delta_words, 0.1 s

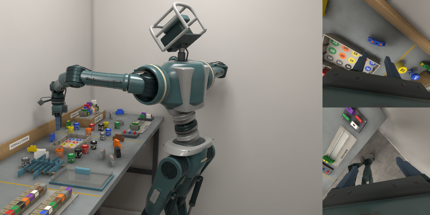R 84 376 2040, -1 100 -1, 71 1 71, 110. L -515 501 1615, 1 100 0, -16 1 99, 50. Base. Camera 1457, 1 23 97, 100 -4 0

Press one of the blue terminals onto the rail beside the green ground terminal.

R right 0 L left 22 up 1 near 12 cw 4 B500500500
